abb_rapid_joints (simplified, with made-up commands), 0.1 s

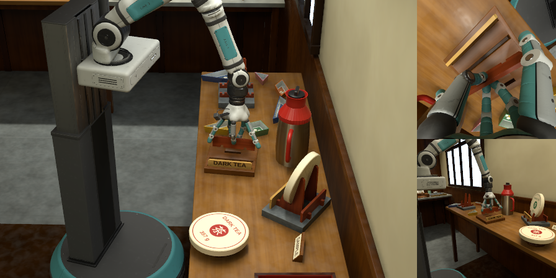R joints -8 46 112 -23 24 -65, 527 25 913, 1 -16 -99, -7 98 -16, 4, tips 0 -9 146, 89 -30 145, 6 8 147, -6 8 146, -97 -31 142. Torso joints 836. Base. Camera 1030 -1962 2203, -25 81 -53, 96 29 0
MoveAbsJ [-7.9,46.3,111.9,-22.6,24.3,-65.5], v10, fine, tool0;
g_MoveTo 4.1;
Set_thumb [0.0,-9.5,146.3];
Set_index [89.4,-29.5,145.2];
Set_middle [5.8,8.4,146.6];
Set_ring [-6.2,8.5,146.4];
Set_little [-96.8,-31.5,142.1];
Set_torso [835.9];
Set_base [0.0,0.0,0.0];

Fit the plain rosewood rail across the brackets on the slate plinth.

MoveAbsJ [-12.8,45.5,110.1,-16.6,28.1,-60.0], v300, fine, tool0;
g_MoveTo 11.0;
Set_thumb [0.0,14.5,129.2];
Set_index [88.8,-29.4,145.4];
Set_middle [-7.2,-12.3,130.5];
Set_ring [6.8,-9.7,131.3];
Set_little [-100.0,-32.5,140.2];
